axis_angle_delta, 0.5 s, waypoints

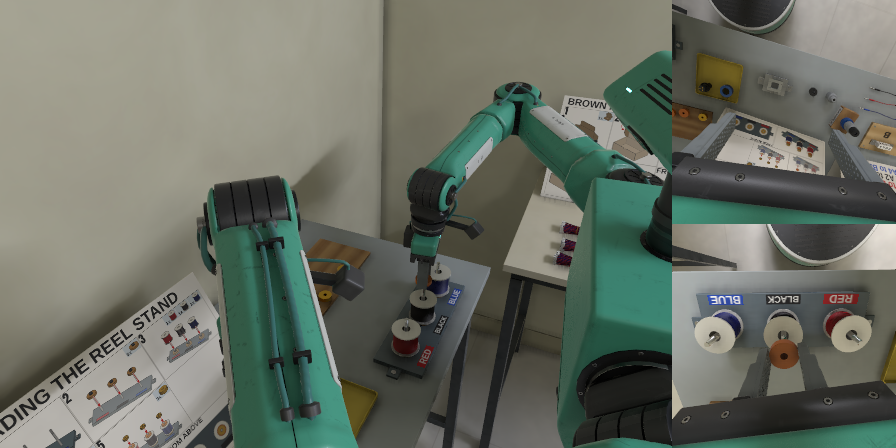R 406 -226 930, 1 1 -100, -8 100 1, 32. L 464 285 1169, 0 0 -100, 0 100 0, 110. Base. Camera 228 643 1644, 33 -77 -55, -93 -37 -3

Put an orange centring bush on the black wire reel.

right position: -0.2 0.1 -0.1; rotation: -0.14 0.97 -0.21 0.1; gripper: 2.0
left position: 0.0 0.0 0.0
base: 0.0 0.0 0.0
